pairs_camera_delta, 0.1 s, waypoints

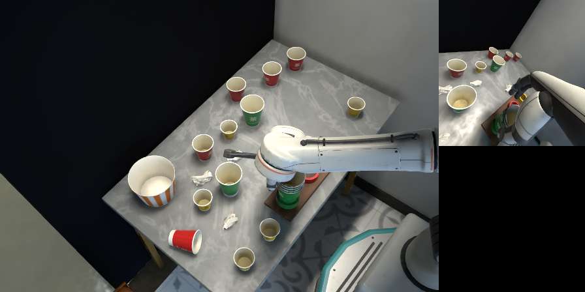R 156 57 1129, 6 57 82, 30 -80 53, 95, tips 21 8 176, 34 124 178, 9 124 178, -14 58 94, -31 56 84. Base. Camera 1152, -7 -56 -82

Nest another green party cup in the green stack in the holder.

position x=-121 y=+5 z=+54 rotation rx=-0.2 ry=+0.0 rz=+0.1 grip=+1 thumb thumb_x=+0 thumb_y=+0 thumb_z=+0 index index_x=+0 index_y=-1 index_z=+0 middle middle_x=+0 middle_y=+0 middle_z=+0 ring ring_x=+0 ring_y=+0 ring_z=+0 little little_x=+1 little_y=+0 little_z=+0 | base forward=-1 left=+1 turn_left=+0.0
